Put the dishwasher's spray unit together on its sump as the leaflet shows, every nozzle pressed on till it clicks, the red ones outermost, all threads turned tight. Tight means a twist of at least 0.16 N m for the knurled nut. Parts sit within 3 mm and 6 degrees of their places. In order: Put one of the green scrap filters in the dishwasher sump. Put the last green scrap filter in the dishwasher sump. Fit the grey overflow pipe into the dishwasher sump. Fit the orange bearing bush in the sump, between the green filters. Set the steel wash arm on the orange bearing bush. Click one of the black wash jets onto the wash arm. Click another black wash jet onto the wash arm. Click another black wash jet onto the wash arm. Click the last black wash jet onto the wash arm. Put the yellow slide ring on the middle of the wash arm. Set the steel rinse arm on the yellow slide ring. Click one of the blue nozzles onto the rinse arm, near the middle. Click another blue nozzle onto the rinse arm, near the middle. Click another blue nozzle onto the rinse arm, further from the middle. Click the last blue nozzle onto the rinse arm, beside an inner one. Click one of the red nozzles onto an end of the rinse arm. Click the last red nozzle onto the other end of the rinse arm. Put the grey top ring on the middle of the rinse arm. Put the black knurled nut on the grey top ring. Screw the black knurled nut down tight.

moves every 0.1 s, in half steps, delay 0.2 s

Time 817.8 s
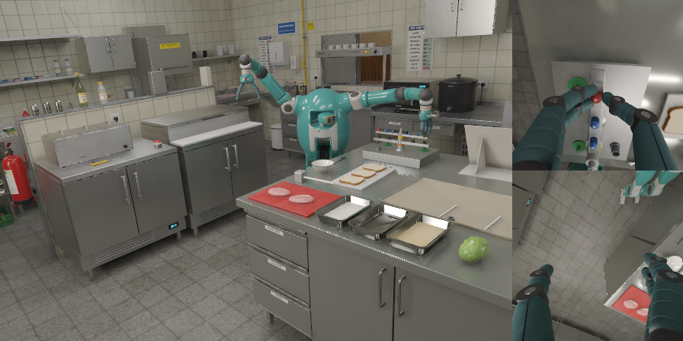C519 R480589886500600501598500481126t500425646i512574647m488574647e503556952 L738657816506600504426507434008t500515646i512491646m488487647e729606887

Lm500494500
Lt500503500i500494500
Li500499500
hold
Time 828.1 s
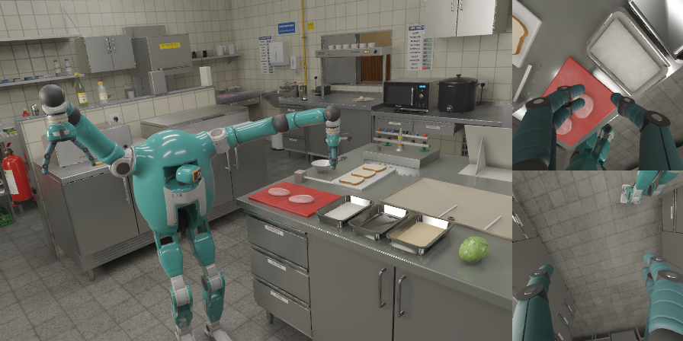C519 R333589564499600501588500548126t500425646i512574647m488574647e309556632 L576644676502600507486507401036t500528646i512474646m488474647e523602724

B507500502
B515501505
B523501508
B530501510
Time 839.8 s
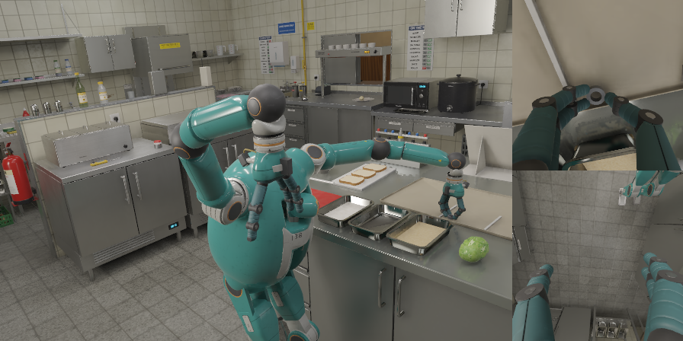C519 R500589431499600501563500578126t500425646i512574647m488574647e453556482 L688692624500600500537500407020t500519645i512481646m488482646e618622649

L474404479500502500500
L459412470
L446426460i500504499
L433442453500500500500t500495498
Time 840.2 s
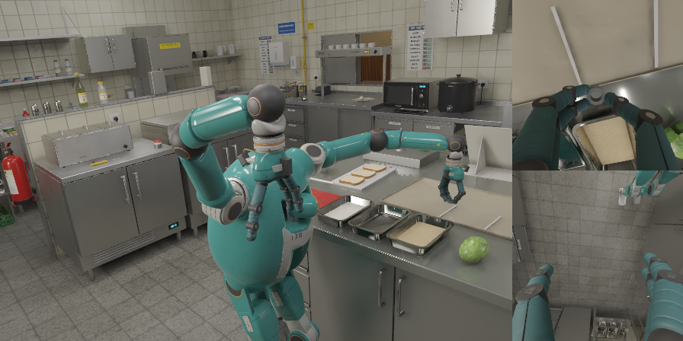C519 R500589431499600501563500578126t500425646i512574647m488574647e453556482 L685672622500600500536500407020t500519645i512481646m488482646e616613652

L425458450t500494498i500505499m500504499
L430478459
L445496468e488484515
L466506480e493488507
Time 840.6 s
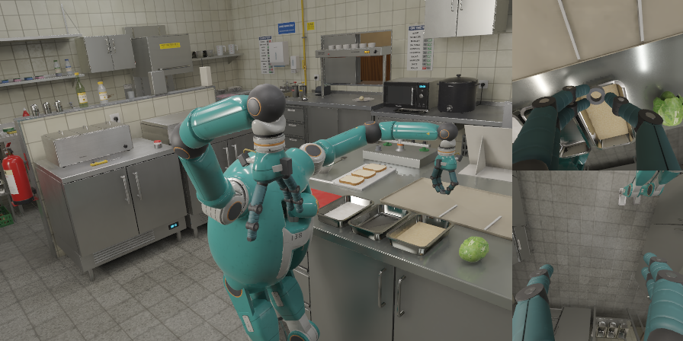C519 R500589431499600501563500578126t500425646i512574647m488574647e453556482 L671659612501600500536500407020t500518645i512481646m488482646e612605659

L485504490t500496499i500504499m500503499
hold
hold
Lt500496499
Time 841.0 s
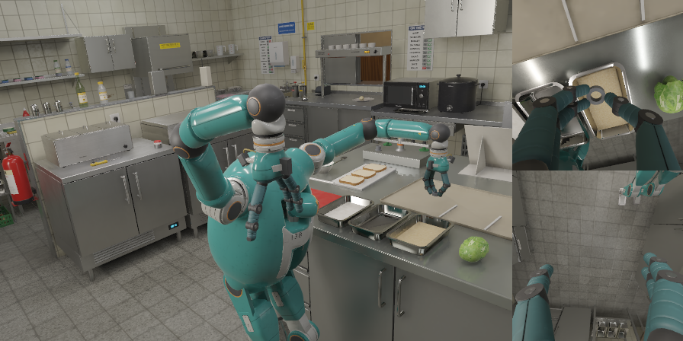C519 R500589431499600501563500578126t500425646i512574647m488574647e453556482 L662659607500600500536500407020t500518645i512481647m488482646e610603661

B498500500
B494501499
B488501498
B481502497
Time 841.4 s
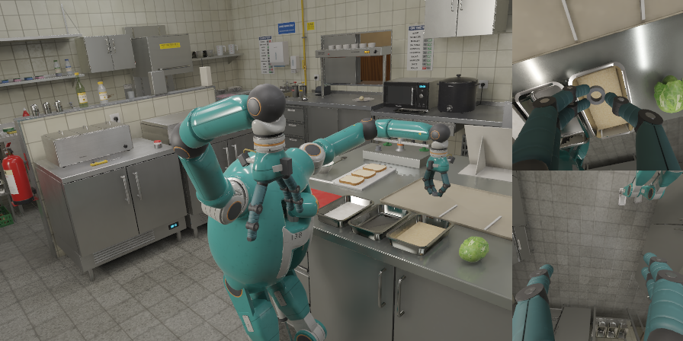C519 R500589431499600501563500578126t500425646i512574647m488574647e453556483 L662659607500600500536500407020t500519646i512481647m488482646e610603661

B474502496
B467503494
B461504493
B456504492
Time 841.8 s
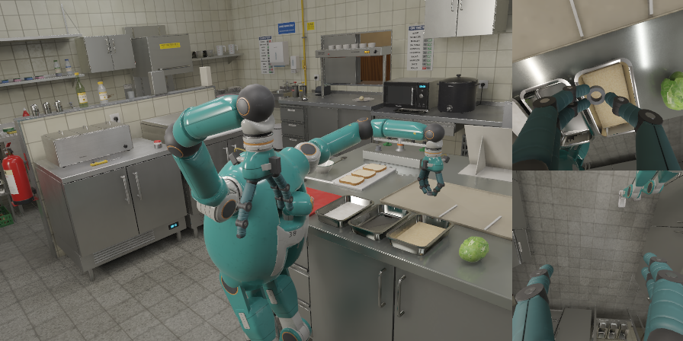C519 R493589436499600501564500577126t500425646i512574647m488574647e447556488 L657659611500600500535500406020t500519646i512481647m488482646e606603665

B451504492
B447505491
B442506490
L500500502 B438506490
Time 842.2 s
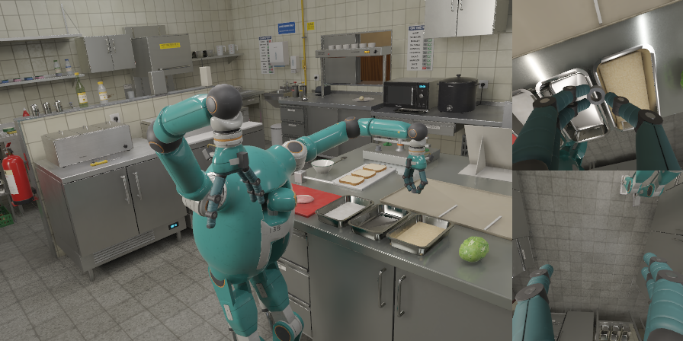C519 R476589449499600501566500576126t500425646i512574647m488574647e431556503 L644659621500600500533500406020t500519646i512481647m488482646e594603676

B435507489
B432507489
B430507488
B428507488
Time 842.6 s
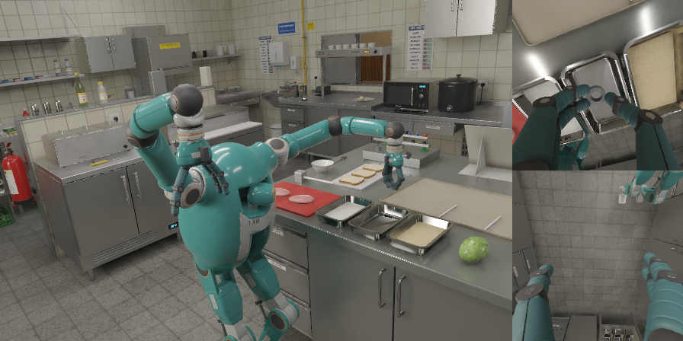C519 R453589469499600501568500573126t500425646i512574647m488574647e410556523 L627659635500600500530500405020t500519646i512481647m488482646e578603692

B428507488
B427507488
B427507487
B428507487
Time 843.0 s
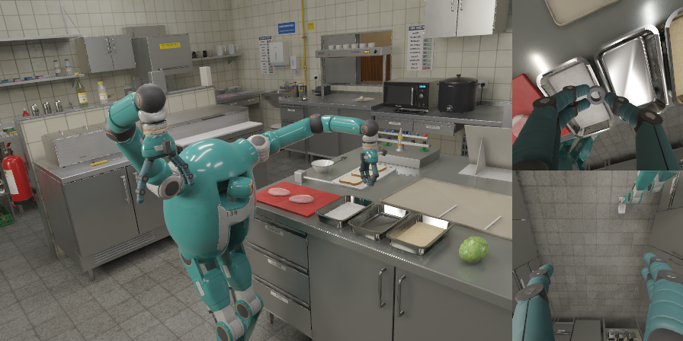C519 R431589489499600501570500571126t500425646i512574647m488574647e386556549 L609659650500600500527500404020t500519646i512481647m488482646e560603711

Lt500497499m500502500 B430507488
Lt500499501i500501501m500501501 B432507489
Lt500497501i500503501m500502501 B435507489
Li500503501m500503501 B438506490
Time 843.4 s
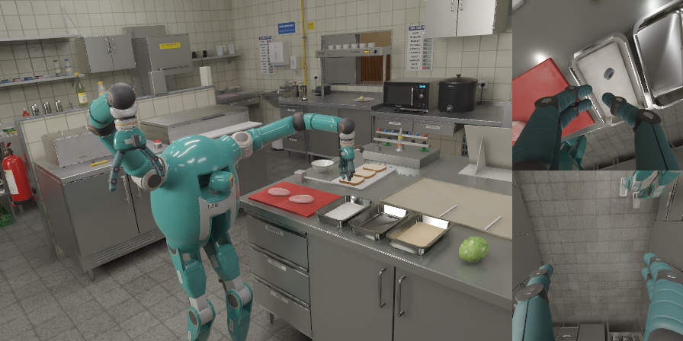C519 R402589518499600501573500568126t500425646i512574647m488574647e363556575 L587659670500600500523500403013t500515644i512484646m488485645e543603730

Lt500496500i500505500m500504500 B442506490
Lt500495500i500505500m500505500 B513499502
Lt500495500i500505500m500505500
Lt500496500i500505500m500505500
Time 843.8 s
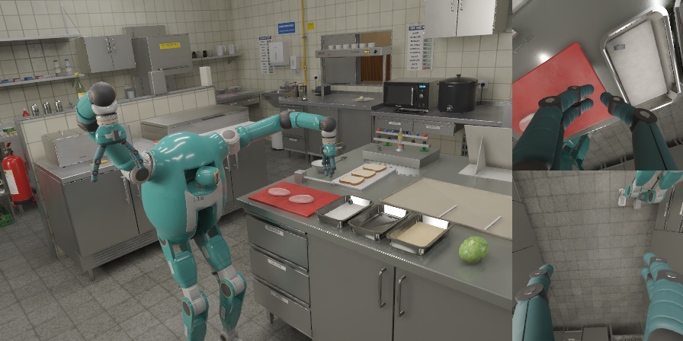C519 R381589540499600501575500566126t500425646i512574647m488574647e343556599 L571659687500600499520500402007t500512645i512487647m488487647e528603748

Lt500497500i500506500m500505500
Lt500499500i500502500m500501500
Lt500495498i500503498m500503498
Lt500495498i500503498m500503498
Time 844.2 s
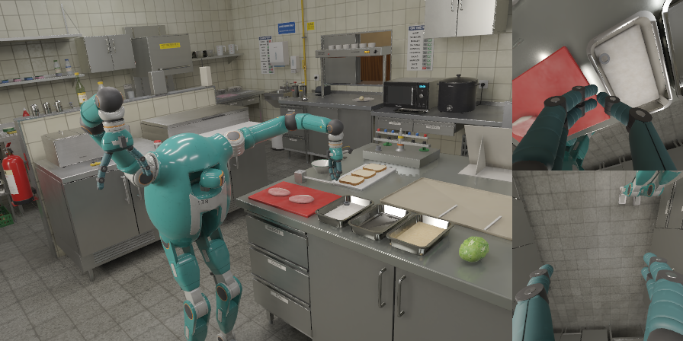C519 R391592528498600502574500567126t500425646i512574647m488574647e351557589 L578662678499600501521501402000t500507645i512492647m488492647e534604741

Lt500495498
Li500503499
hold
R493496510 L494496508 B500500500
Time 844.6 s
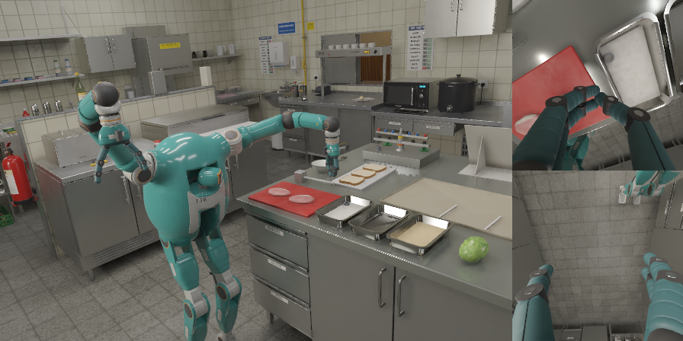C519 R388590532499600501574500567126t500425646i512574647m488574647e350556590 L576660681500600500521500402000t500504645i512495646m488495646e534603742

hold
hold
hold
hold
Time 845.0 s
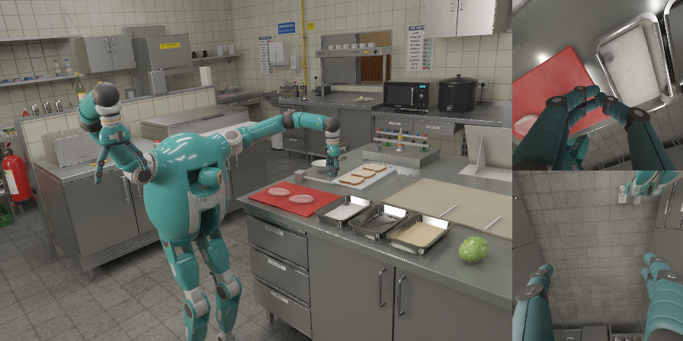C519 R388589532500600500574500567126t500425646i512574647m488574647e350556590 L576659681500600499521499402000t500504644i512495646m488495646e534603742

L506502506508500500500t500498499i500502499m500502500
L516510505516500501500t500509502i500491502m500491502
L524526503526500501500t500523502i500476502m500480502
L528536505532500500500t500534501i500470501m500465501
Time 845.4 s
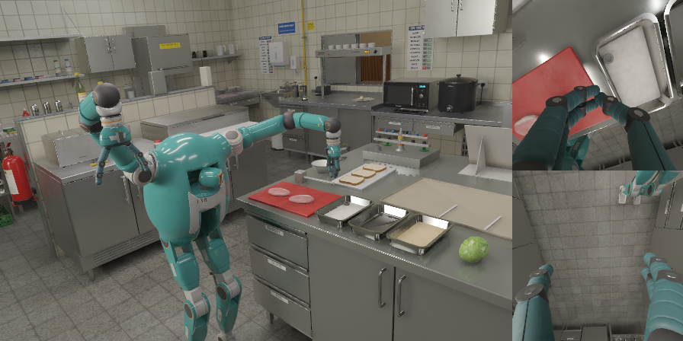C519 R388590532499600501574500567126t500425646i512574647m488574647e350556590 L577660681500600500521500402000t500504644i512495646m488495646e534604741

L526540507536500500500t500529500i500469499
L524540507536500500500t500521499m500479499
L522542505536500500500
L520542503534500500500
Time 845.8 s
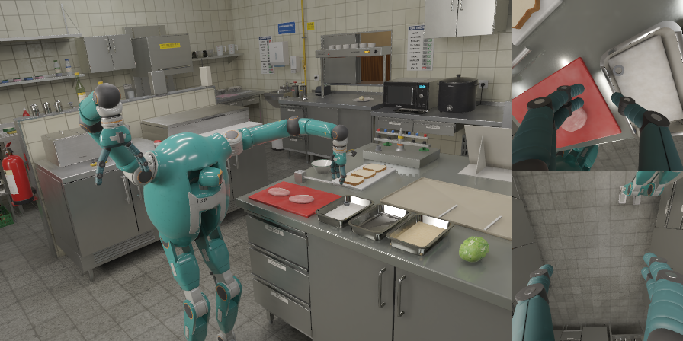C519 R389590532499600501574500567126t500425646i512574647m488574647e350556590 L583667683499597523521523405048t500533646i512468648m488467648e539609729

L514536503528500501500
L510528501518500499500
L504516500510500499500
hold
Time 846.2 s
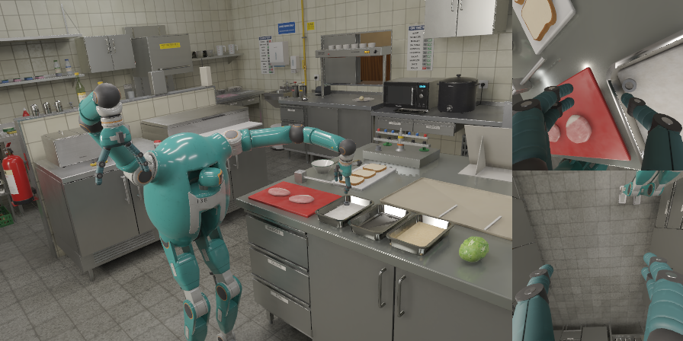C519 R389590532499600501574500567126t500425646i512574647m488574647e350556590 L587675684498589546520546413069t500543646i512457646m488457647e541615715

L500500500
hold
L500502500
L502512498
L504526496
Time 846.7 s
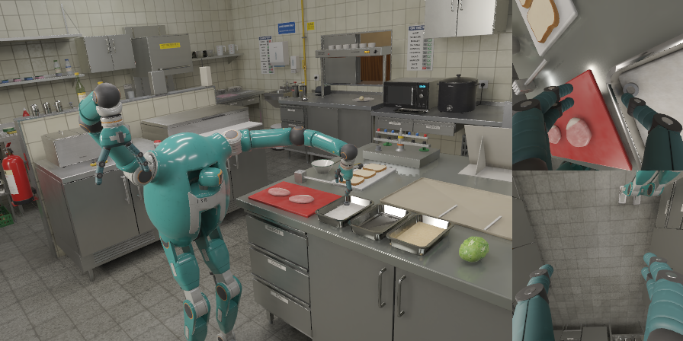C519 R388590532499600501574500567126t500425646i512574647m488574647e350556590 L588677685498586550520549416069t500544646i512457646m488457647e541617712

L504538498
L502540500
L500530500
L500518500
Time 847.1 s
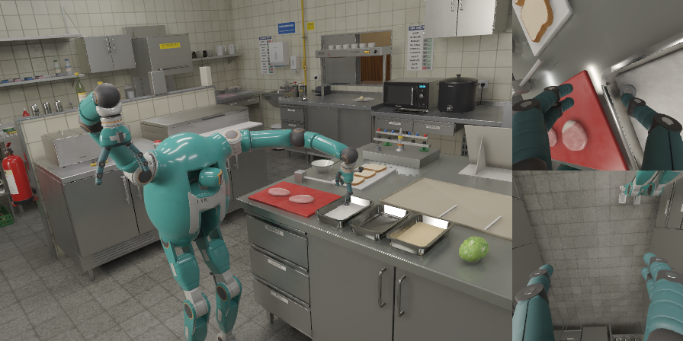C519 R388590532499600501574500567126t500425646i512574647m488574647e350556590 L588682684498587550520549415069t500544646i512457646m488457647e541619710

L500510500
hold
hold
hold
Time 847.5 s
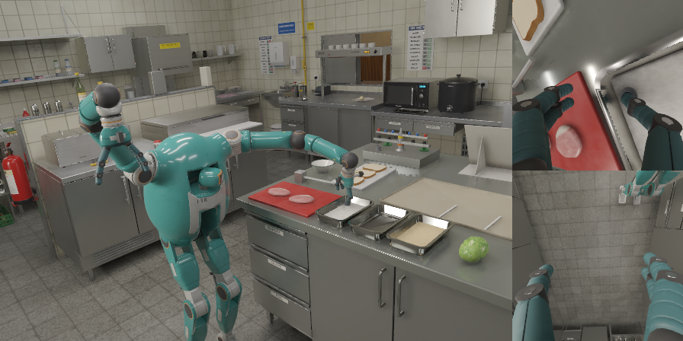C519 R388590532499600501574500567126t500425646i512574647m488574647e350556590 L588686684499587550520549415069t500544646i512457646m488457647e541622710

L500502500
L500504500
L500504500
hold
Lt500501500
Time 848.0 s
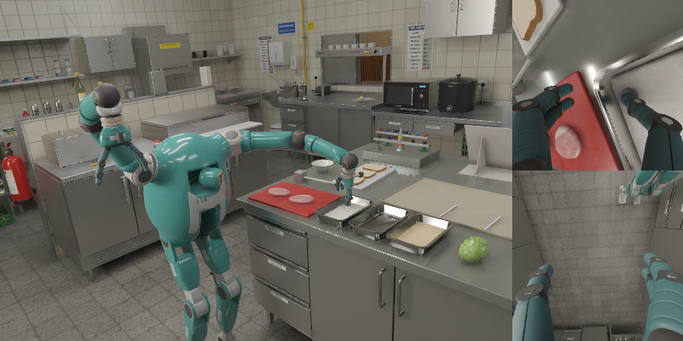C519 R388590532499600501574500567126t500425646i512574647m488574647e350556590 L588687684499587550520549415069t500543646i512457646m488457647e541622710

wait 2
L500504500
L500506500t500502500
L500506500
hold
Lt500503500
Lt500504500
hold
L500502500t500505500
L500502498
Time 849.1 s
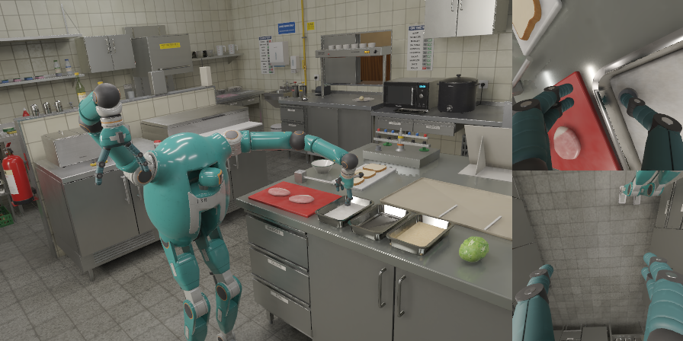C519 R388590532499600501574500567126t500425646i512574647m488574647e350556590 L588687684499587550521549415068t500542645i512457646m488457647e541622710

L497502488t500505500
L495502476
L495502472t500505500
L497502472
L497502472
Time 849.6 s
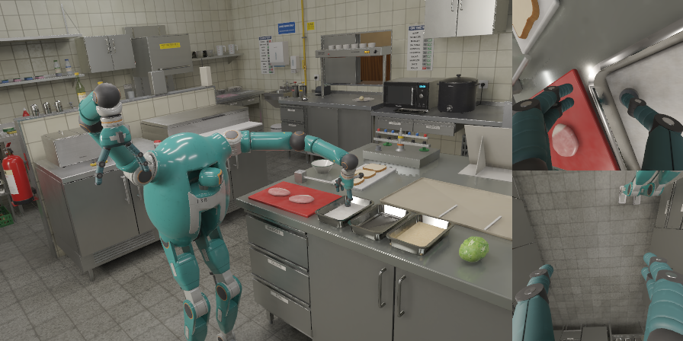C519 R388590532499600501574500567126t500425646i512574647m488574647e350556590 L588687681499587550521549415069t500544645i512457646m488457647e541622708

L494502470
L494502470
L494504470t500504501
L496504470
